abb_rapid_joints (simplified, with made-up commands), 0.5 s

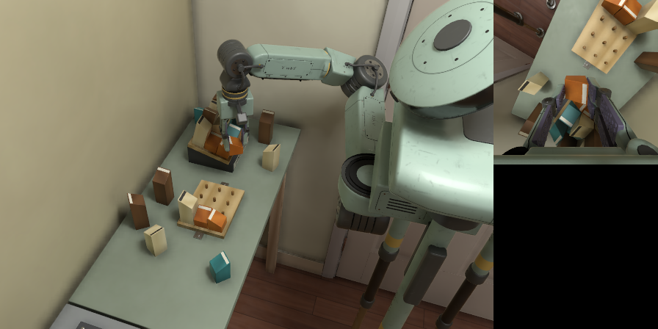R joints 86 107 -64 115 -63 105 -84, 578 -159 150, 0 -1 -100, 87 50 0, 36. Torso joints 550. Base. Camera 310 713 932, 19 -70 -69, -96 -28 2
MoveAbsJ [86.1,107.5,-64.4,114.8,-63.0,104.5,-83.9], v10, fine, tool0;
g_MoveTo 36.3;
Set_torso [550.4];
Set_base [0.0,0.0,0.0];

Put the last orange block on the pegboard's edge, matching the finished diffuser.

MoveAbsJ [78.7,102.7,-67.2,126.7,-66.0,99.8,-111.3], v300, fine, tool0;
g_MoveTo 0.2;
Set_base [0.0,-0.1,0.0];
